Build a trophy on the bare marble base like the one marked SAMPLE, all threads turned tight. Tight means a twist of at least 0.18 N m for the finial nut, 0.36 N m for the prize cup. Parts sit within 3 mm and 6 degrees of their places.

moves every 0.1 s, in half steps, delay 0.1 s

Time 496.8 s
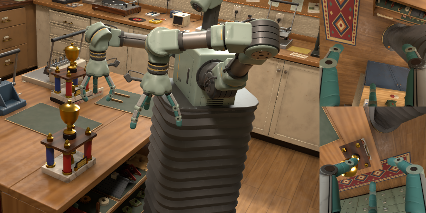C525 R452669615500600500524500403079t500452646i541523646m459524647e445628683 L507647533500600500472500596142t500582647i571459647m429459647e576575520

done
